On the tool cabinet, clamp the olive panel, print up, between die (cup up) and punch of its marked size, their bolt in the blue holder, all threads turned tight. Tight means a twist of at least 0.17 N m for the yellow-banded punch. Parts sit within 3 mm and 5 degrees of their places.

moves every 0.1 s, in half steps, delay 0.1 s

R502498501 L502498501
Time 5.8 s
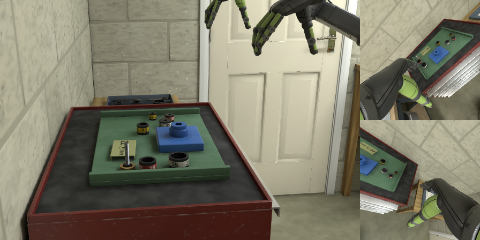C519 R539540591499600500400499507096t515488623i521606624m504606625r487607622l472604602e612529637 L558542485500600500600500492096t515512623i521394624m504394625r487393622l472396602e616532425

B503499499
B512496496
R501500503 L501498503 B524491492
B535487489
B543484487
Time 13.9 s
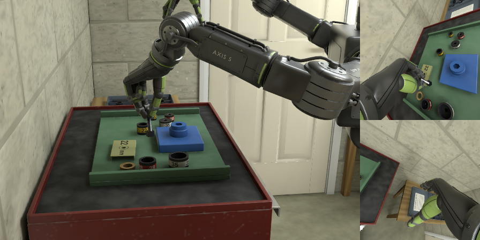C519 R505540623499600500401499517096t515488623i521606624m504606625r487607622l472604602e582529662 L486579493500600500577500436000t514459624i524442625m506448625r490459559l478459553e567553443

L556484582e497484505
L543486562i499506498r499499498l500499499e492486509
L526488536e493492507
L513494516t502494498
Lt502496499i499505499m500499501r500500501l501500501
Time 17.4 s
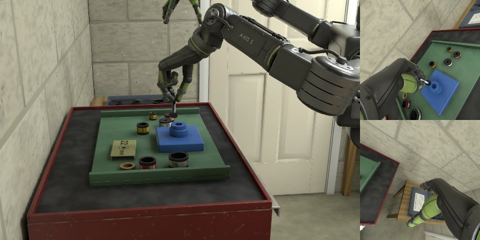C519 R505540623499600500401499517096t515488623i521606624m504606625r487607622l472604602e582529662 L499576512493600504593508464000t515459624i524443625m506448625r490458558l478459553e569551442

L502496501t502494498r500500499
Lt502493497i498505498l500499499
Lr500499498
L506500502501498498500t501493498i498506498
L508504503501498496500t501494498l500500499
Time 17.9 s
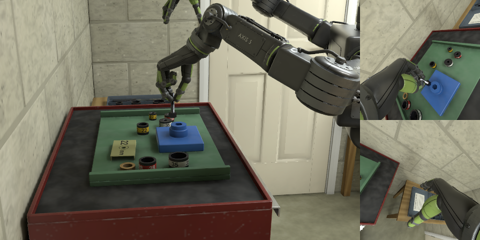C519 R505540623499600500401499517096t515488623i521606624m504606625r487607622l472604602e582529662 L499576512493600504593508464000t515459624i524443625m506448625r490458557l478459552e569551442

L508508503501498496500
L509506504501498496500
L511506502499498494500
L509506504499498494500
L509506504501498496500
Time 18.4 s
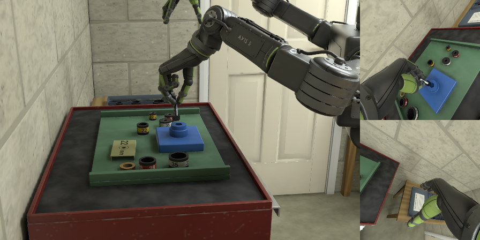C519 R505540623499600500401499517096t515488623i521606624m504606625r487607622l472604602e582529662 L500578513498600504594504466000t515459624i523443625m506448625r490457556l478459551e568551443

L508506503
L504506501501498498500
L502508501t501496499i499505499
L502508501500500500500i499504499r500500501l501500501
L502508501
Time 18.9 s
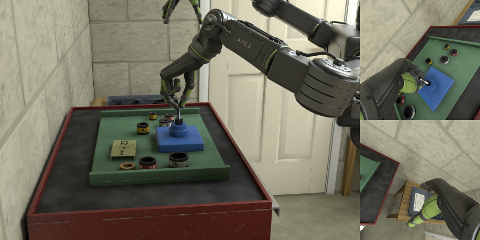C519 R505540623499600500401499517096t515488623i521606624m504606625r487607622l472604602e582529662 L502581513500600505595501467000t515459624i523443625m506448625r490457556l478459551e568552443

L503510499r500501501
L504508501r500501501l501500501
hold
L502498501
hold
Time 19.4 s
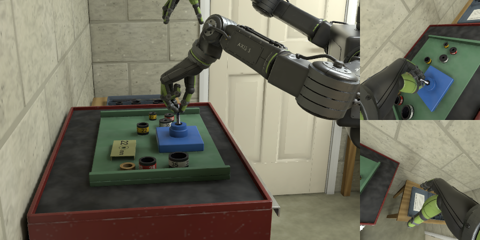C519 R505540623499600500401499517096t515488623i521606624m504606625r487607622l472604602e582529662 L502583513500600505594501467000t514460624i523443625m506448625r490458558l479459552e569553442

hold
hold
hold
L503498499
hold
hold
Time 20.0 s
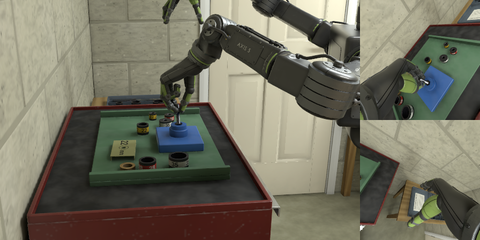C519 R505540623499600500401499517096t515488623i521606624m504606625r487607622l472604602e582529662 L502583513500600505594501467000t514460624i523443625m506448625r490458558l479459553e569553442

Lt501496499
Lt500498500i500502500m501500500
Lt500501500i500499500m500499500
L502496501t500503500i500497500m500497500
L502482501497500501500t500505500i500495500m500495500
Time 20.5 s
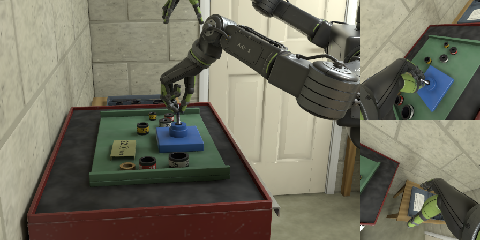C519 R505540623499600500401499517096t515488623i521606624m504606625r487607622l472604602e582529662 L502583513500600505594501467001t514461624i524442626m506447624r490458558l479459553e569553442

L497468505497502501500t500515500i500486499m500483500r500500502l500501502
L472464525494516501500t500523500i500479500m500478501r500500504l500501504
L445472547492534502500i500484500m500479501e445480555
L423504562494546501500t501512500r500500503l500500503e437492566
L418540563499552502500m500495500l500500502
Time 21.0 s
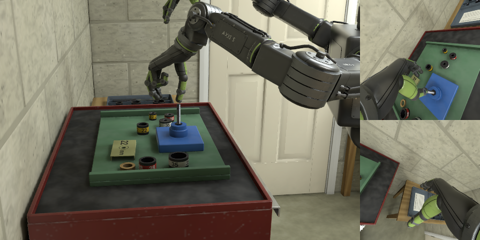C519 R505540623499600500401499517096t515488623i521606624m504606625r487607622l472604602e582529662 L493577519500600500587500451045t514483624i524422626m506424625r490458562l479460556e562549449

L428566555502552501500r500500502
L443572544502548501500l500500501
L467560524501536503500r500500502
L488542511501524503500r500501501l500501501
L499520504r500501501
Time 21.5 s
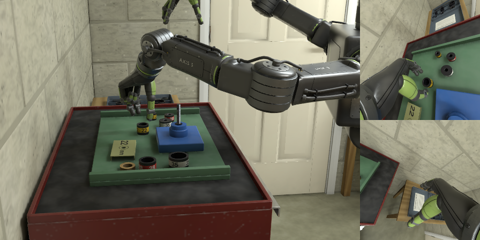C519 R505540623499600500401499517096t515488623i521606624m504606625r487607622l472604602e582529662 L476594531500600500559500419049t515485625i524421625m506421625r490458565l478460558e548558465

Lr500501501
L503498499500500500500l501500501
Ll501500501
hold
L503500499t500495500i500505500m500505500
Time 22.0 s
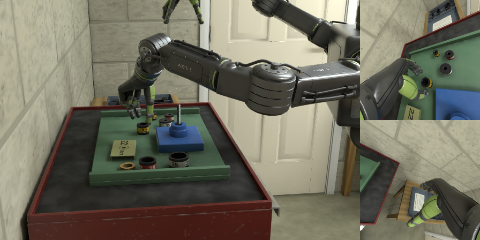C519 R505540623499600500401499517096t515488623i521606624m504606625r487607622l472604602e582529662 L476595531500600500558500419049t515485625i524421625m506421625r490459566l479461560e548558466

L503506499
L504512501502498501500t500495500i500505500m500505500
L504518501t500495500i500505500m500505500
L503522499500500500500t500496500i500505500m500505500
L502518501t500496500i500505500m500505500
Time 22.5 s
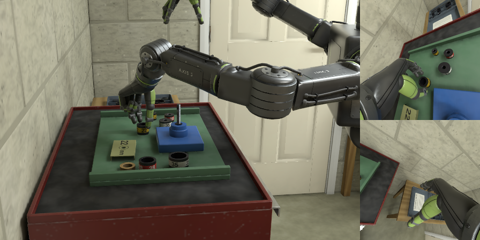C519 R505540623499600500401499517096t515488623i521606624m504606625r487607622l472604602e582529662 L477599531500600500559500419034t515478625i524429626m506429625r490459566l479461560e549561465

L502512501t500496500i500506500m500505500
L502506501t500495500i500506500m500505500
Lt499495500i500506500m500505500
Lt499500500i500500499m500505500
Lt500494499i499503499m500502499
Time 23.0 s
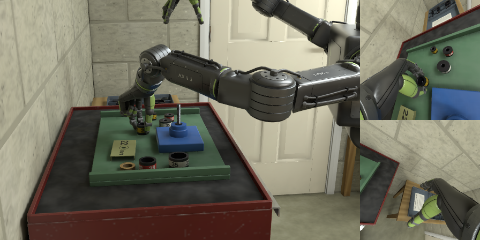C519 R505540623499600500401499517096t515488623i521606624m504606625r487607622l472604602e582529662 L477601531500600500558500419027t515476625i524434626m506434626r490459566l479461560e549562465

L503498499t502485496i499507498m500505497r500500498l500500498
Lt502479494i499509498m500507497r500500497
Lt502484496i499508498m500506498l501500497
Li499509498m500507498r500500497l501500497
Lr500500497
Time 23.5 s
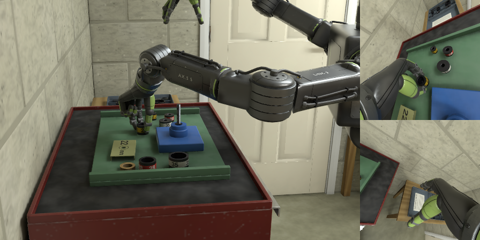C519 R505540623499600500401499517096t515488623i521606624m504606625r487607622l472604602e582529662 L477602531500600500558500419025t515474624i524434626m506434625r490460563l479461557e549562465

Ll500500498
L503496499r500500497l500500498
L503482499
Re498502499 L507464497r500499497l500499498e500480500
L518438490499494502500e509468487
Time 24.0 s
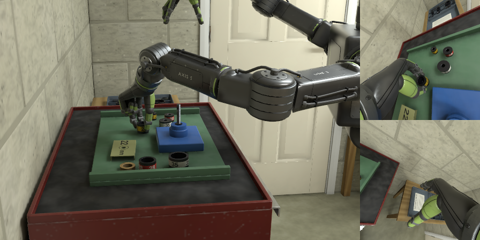C519 R505540623499600500401499517096t515488623i521606624m504606625r487607622l472604602e582529662 L477599531500600500558500419025t515474625i524434626m506435625r491460559l479461554e549561465

L533420479499486502500t502484496m500507497l500499498e519462472
L548410467500480500500t502482495i498510497m500508497r499499498
L556412458500478500500t503480494i498511496m499509496l500499499
L561426454500480500500t503479494i498512496m499510496r499499499l500499499
L559440455500482500500r500498499
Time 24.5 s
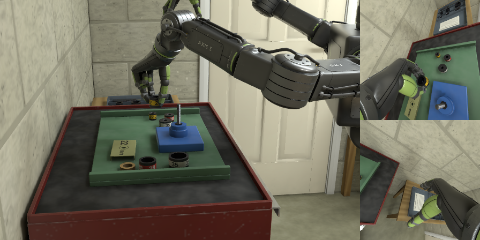C519 R505540623499600500401499517096t515488623i521606624m504606625r487607622l472604602e582529662 L488578523499600500570501429024t515474624i524435625m506435625r490458556l478459552e555552456

L546468466499486497500m500508497
L530490479499490497500
L514500493
hold
hold
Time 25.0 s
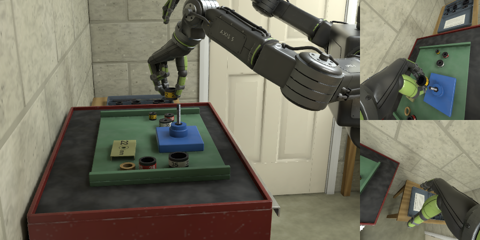C519 R505540623499600500401499517096t515488623i521606624m504606625r487607622l472604602e582529662 L496573516500600500577500436024t516474624i525435625m506436625r490457556l478458551e563550448

hold
L511498495
L518500490503500499500
L523506487506500499500
L524510489506500499500
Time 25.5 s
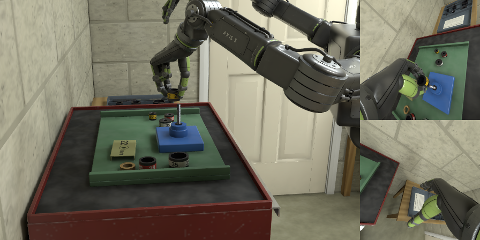C519 R505540623499600500401499517096t515488623i521606624m504606625r487607622l472604602e582529662 L498574515500600501577501436024t516474624i525435625m506436625r490457556l478458551e564550446

L516512494
L507514497
L502526501
L501536503
L502540501
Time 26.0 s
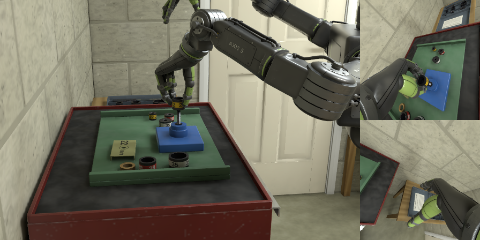C519 R505540623499600500401499517096t515488623i521606624m504606625r487607622l472604602e582529662 L501581513501600503577501436024t516474624i525435625m506436625r490457556l478458551e568554443

L503540499e505506496
L503530499
L503516502500500500500
L503506502
hold
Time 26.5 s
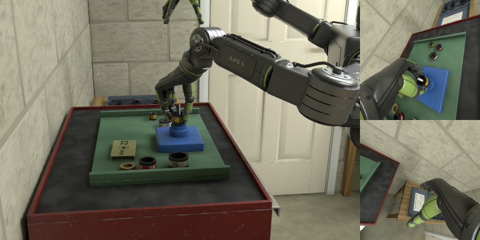C519 R505540623499600500401499517096t515488623i521606624m504606625r487607622l472604602e582529662 L501588513501600503577501436024t516474624i525435625m506436625r490457556l478458551e569555442

hold
Lt501484496i498509498m500505498
L502494501t500495499i499503499m500502499
L502486501t500501500i500499500m500499500
L498474499500498500500t500503500i500497500m500497500
L481460492497490501500t500505500i500495500m500495500
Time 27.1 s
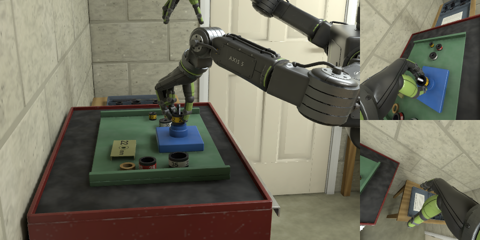C519 R505540623499600500401499517096t515488623i521606624m504606625r487607622l472604602e582529662 L501588513501600503577501436026t516475625i524433626m506435625r490457556l478458551e569555442

L461458484493478503500t500516499i500483499m500483500r500502504l500500503
L435482471494462501500t500522499i500476499m500476500r500501503l500501503
L416508464497450501500t500518500i499481500r500502507l501502506
L411528460498444499500r500501504
L416538461500444500500t499503500m501496500r500500504l500500503
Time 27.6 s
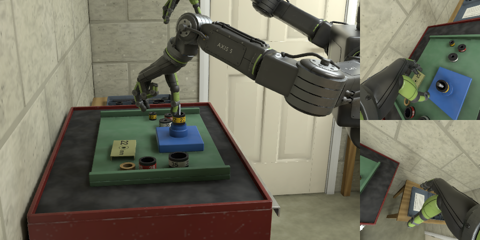C519 R505540623499600500401499517096t515488623i521606624m504606625r487607622l472604602e582529662 L487582507500600500591500459069t516495624i524410625m506412625r490458559l478459554e563552447

L427544466499448502500r500500502l500500502
L439544472499454502500r500500502l500500502e471504533
L462536482499466502500
L482522491499480502500r500500502
L497512498499490502500r500501501l500501501
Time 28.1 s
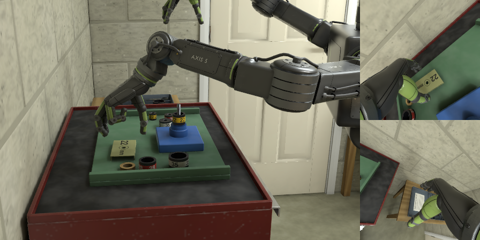C519 R505540623499600500401499517096t515488623i521606624m504606625r487607622l472604602e582529662 L468593498501600501600499502075t515498624i524408626m507408625r490459564l478460559e556554455

Lr500501501
Lr500501501
hold
L502500501t500494500i500504500m500505500
L503508502
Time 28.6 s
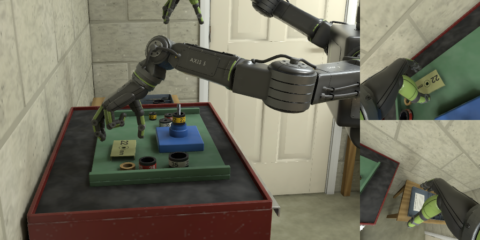C519 R505540623499600500401499517096t515488623i521606624m504606625r487607622l472604602e582529662 L467595498500600500600500506073t515498624i524409626m507409625r490460566l478461560e555554456

L506518502t500494500i500504500m500505500
L504530501t500495500i500504500m500505500
L504534501499502502500t500495500i500504500m500505500
L503528502t500495500i500504500m500505500
L502518501t500495500i500504500m500505500
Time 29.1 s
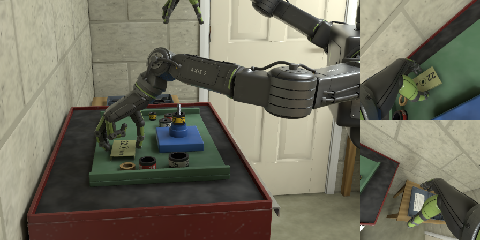C519 R505540623499600500401499517096t515488623i521606624m504606625r487607622l472604602e582529662 L468602498500600500600500505058t515490624i523415626m507417625r490460566l478461560e556557455

Lt500501500i500504500m500505500
Lt500501500i500505500m500505500
Li500505500m499500500
L504504501i500505500
Li500505500m500499500
hold
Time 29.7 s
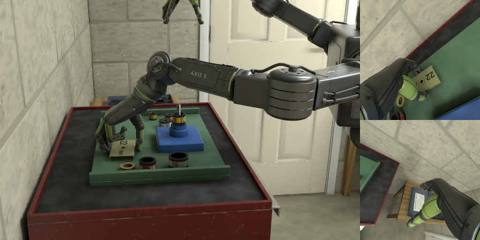C519 R505540623499600500401499517096t515488623i521606624m504606625r487607622l472604602e582529662 L467603498499600500600501505055t515489624i524420626m506419625r490460566l478461560e556558455

Lt500494500i500503500m500503500
Lt501484499i499508499m500508499r500500497l501499498
Lt502474496i499513498m500512497
Lt502473495i499514497m500512497r500500497l501499497
L503500499t502472495i499515498m500513497r500500497l501500497
L503484502r500500497
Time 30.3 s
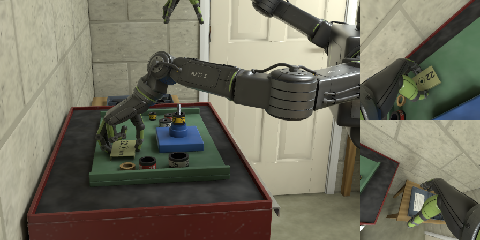C519 R505540623499600500401499517096t515488623i521606624m504606625r487607622l472604602e582529662 L468603498499600500600501505050t515487624i524422625m506421625r490460563l479460557e556558455

L508462503r500500497l500500498
L527432510500492500500r500500497l500500498
L546412518501484498500e507460497
L564408526500480500500r500499497l500499498
L577414532500478500500
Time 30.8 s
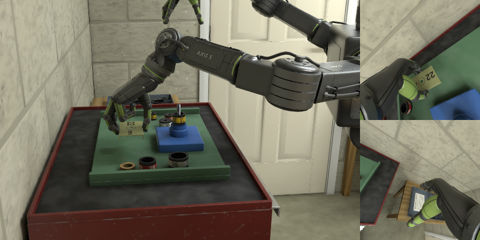C519 R505540623499600500401499517096t515488623i521606624m504606625r487607622l472604602e582529662 L476587501500600500599500515050t515487624i524422626m507422625r491460559l479460554e557551454

L583426533500478500500
L580442531498478499500r499499499l500499498
L563468525499484497500
L541490518499490497500
L521500509r500499499
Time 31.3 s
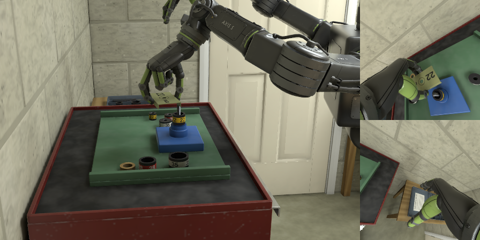C519 R505540623499600500401499517096t515488623i521606624m504606625r487607622l472604602e582529662 L493575508500600500595500530050t515487624i524422626m507422625r490459557l478459551e559545453

hold
hold
hold
L510498507
L518500512503500499500
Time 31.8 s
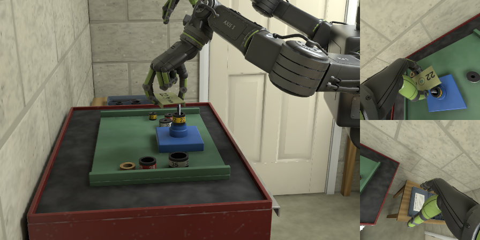C519 R505540623499600500401499517096t515488623i521606624m504606625r487607622l472604602e582529662 L494575509500600500595500531050t515487624i524422626m507422625r490458556l478459551e558545454

L528502519
L535504523504500501500e501498498
L527512518e501500498
L513518509e501502498
L505520503
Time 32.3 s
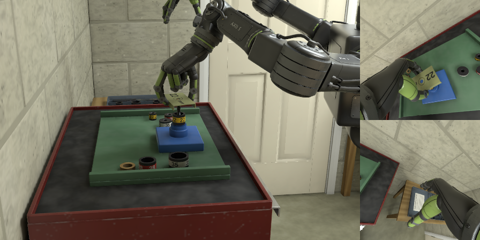C519 R505540623499600500401499517096t515488623i521606624m504606625r487607622l472604602e582529662 L501578514500600503595499531050t515487624i524422626m507422625r490458556l478459551e559545453

L502516501
L503522499
L503526499
L502522501
L502514501
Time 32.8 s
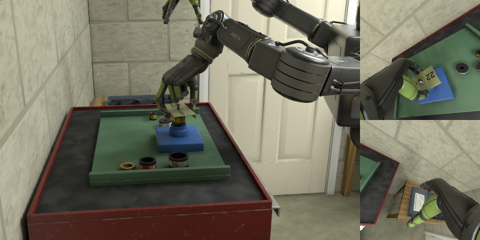C519 R505540623499600500401499517096t515488623i521606624m504606625r487607622l472604602e582529662 L501585514500600503595499531050t515487624i524422626m507422625r490458556l478459551e559548452

hold
hold
hold
L502498501t501486498i499507499m500506499
L502496501t499500500i500501500m500501500
L502482501497500501500t500502500i500498500m500498500
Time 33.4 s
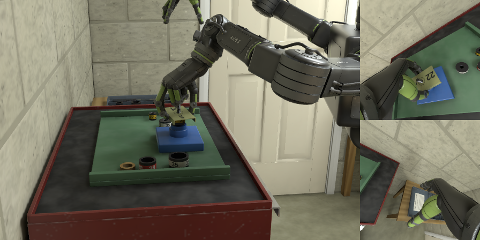C519 R505540623499600500401499517096t515488623i521606624m504606625r487607622l472604602e582529662 L501586514500600503595499531051t515488624i524422626m507421625r490458556l478459551e559549452

L501466510t500504500i500496500m500496500
L487464542497500501500t501507500i500490500m500491500r500501502l500501501
L473472578497500501500t500506500r500503503l501503503
L463492600497502501500t500503500i500495500r500501506l500502505
L458514611m500499500r500501504l500501503e448490600
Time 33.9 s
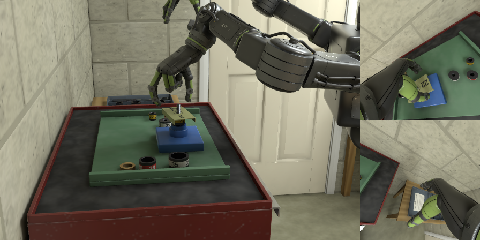C519 R505540623499600500401499517096t515488623i521606624m504606625r487607622l472604602e582529662 L495580528500600500595500530068t515495625i524412626m507412625r490460559l479461554e550544466

L456530610499504502500t500499500r500500503l500500502
L459534605r500500502l500499503
L464542598502502501500r500500502
L467546586502502501500r500500502
L478540559r500500502l501500501
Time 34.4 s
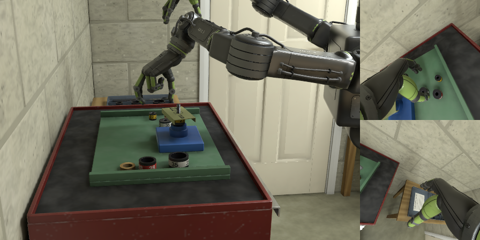C519 R505540624499600500401499517096t515488623i521606624m504606625r487607622l472604602e582529662 L484591556501600500596500528067t515494624i524412626m507413625r490460564l478460558e540548493

L487528530501502503500r500500502
L496514509l501501501
Lr500500501
hold
hold
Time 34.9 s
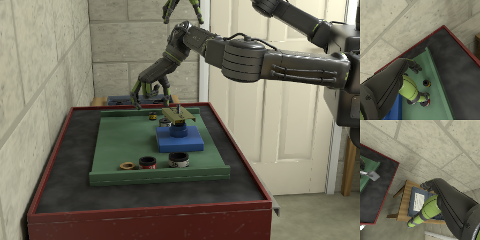C519 R505540624499600500401499517096t515488623i521606624m504606625r487607622l472604602e582529662 L482595560499600500596501527067t515494624i524412626m507413625r490460565l479461559e539550497

L501500498
hold
hold
L502498497
L502498497
hold
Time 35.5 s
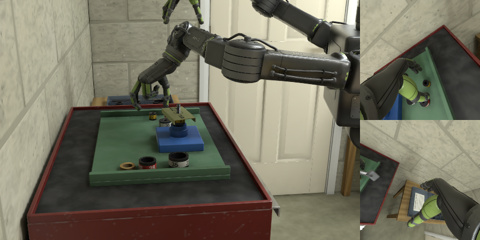C519 R505540624499600500401499517096t515488623i521606624m504606625r487607622l472604602e582529662 L481595560499600500596501527067t515494624i524412626m507413625r490460566l479461559e539550497

hold
L501500498500496500500t500496500i500503500m500505500
L504500498501494498500
L504500501t500496500i500503500m500505500
L503500499t500496500i500504500m500505500e501494503
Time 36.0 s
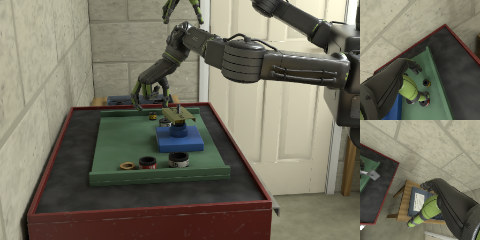C519 R505540624499600500401499517096t515488623i521606624m504606625r487607622l472604602e582529662 L482595560500600500595500530060t515491625i524415626m507417625r490460566l479461559e539550497

Lt500496500m500505500
L501500498500502500500t500496500i500504500m500505500
Lt500496500i500504500m500505500
L502502497t500496500i500504500m500505500
Lt500496500i500505500m500505500
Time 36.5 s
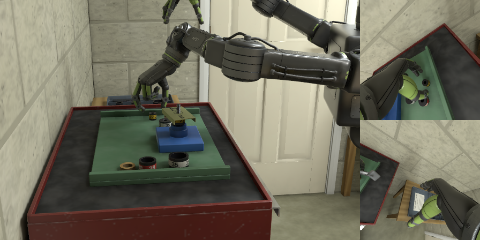C519 R505540624499600500401499517096t515488623i521606624m504606625r487607622l472604602e582529662 L482596560501600500596499529048t515485625i524421626m507425625r490460566l479461559e539550497

L503502499t500496500i500505500m500505500
L503506499500502500500t500496500i500506500m500505500
L503512499t500496500i500506500m500505500
L502518497t500495500i500506500m500505500
L501520498t500495500i500506500m500505500
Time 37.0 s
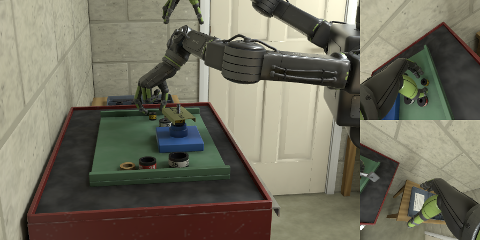C519 R505540624499600500401499517096t515488623i521606624m504606625r487607622l472604602e582529662 L482599560501600500596499528035t515480625i524428626m507432625r490460566l479461559e539551497

L501516498499502502500t500495500i500507500m500505500
L503512499t500495500i500507500m500505500
L503506499t500495500i500507500m500505500
Lt500495500i500507500m500505500
Lt500495500i500507500m500505500
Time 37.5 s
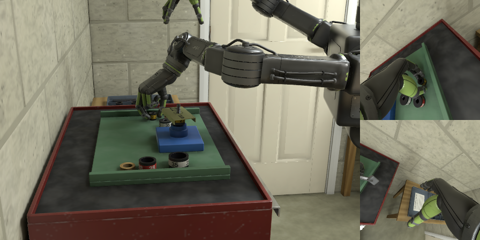C519 R505540624499600500401499517096t515488623i521606624m504606625r487607622l472604602e582529662 L482603560500600499596500527019t515473625i524438626m507439626r490460566l479461559e539553497

Lt500495500i500507500m500503500
Lt500495499i499503499m500502499
Lt501489497i499504498m499504498r500499498l500500499
Lt502483494i498506496m499507496r500500497l500500497
Lt502483494i498508496l501500497
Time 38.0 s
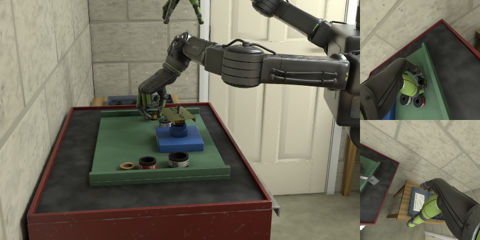C519 R505540624499600500401499517096t515488623i521606624m504606625r487607622l472604602e582529662 L482603560500600499596500527014t515471625i524441626m506441626r490460565l479461559e539553497

L502498497t501483495i498510497m500509496r500500497
Lr500500497l501499498
L502490497l500500498
L502478497r500500497l500500498
L508460481500496500500m499508497l500500498
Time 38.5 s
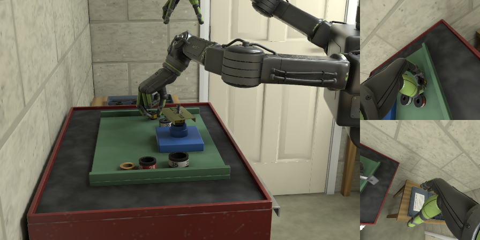C519 R505540624499600500401499517096t515488623i521606624m504606625r487607622l472604602e582529662 L482602560500600499596500527013t515471624i524442626m507442625r491460560l479460555e539553497

L516442458500488500500
L525434437500480500500r499499498l500499498
L530434422501476498500e515466448
L534442412501474498500e520466441
L535448408500472500500r500499499l500499499
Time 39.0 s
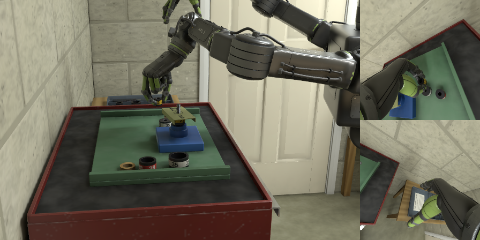C519 R505540624499600500401499517096t515488623i521606624m504606625r487607622l472604602e582529662 L487586545500600500591500542013t515470624i524442626m506442626r490459558l479460552e541546487

L536452406500472500500e527472437
L537456404498472499500e536454438
L538462406498472499500r500499499l500499499e546440442
L535470411500474500500e550444447
L530482426500478500500e540464457
